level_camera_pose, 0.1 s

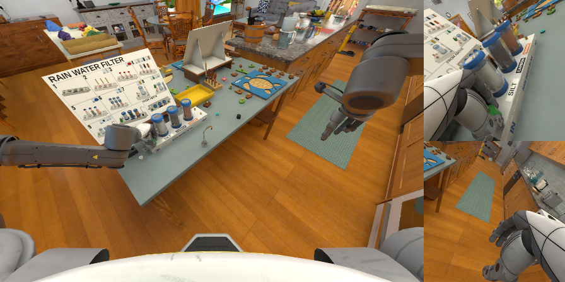R 399 351 328, 0 100 0, 87 0 50, 46, tips 14 20 134, 26 82 136, 7 82 135, -11 43 71. L -282 534 441, 1 99 13, -1 13 -99, 18, tips 16 -35 133, 18 -66 134, 3 -72 136, -11 -47 61. Base. Head 0 50. Camera 593, 0 77 64, 100 0 0
R600588332500600500587500550046t500500500i500500500m500500500r500500500 L429633360501599513499513401018t500500500i500500500m500500500r500500500 B500500500 E500500

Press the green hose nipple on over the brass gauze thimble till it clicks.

Rm500501499r500500499 L427632361500599514500514401003t507452470i504525489m502527485
